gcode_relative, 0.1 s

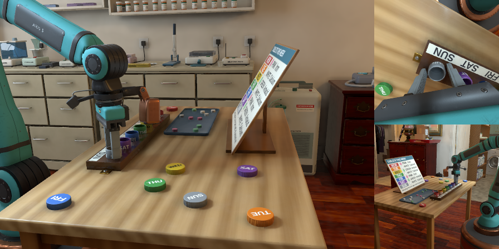R 378 -209 798, 0 0 -100, -34 94 0, 50. Camera 489 -1068 1091, 9 96 -26, 99 -10 -3

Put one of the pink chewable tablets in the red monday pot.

G91 G1 X2.4 Y3.4 Z12.0 A0.0 B0.1 C-0.5 S49.9
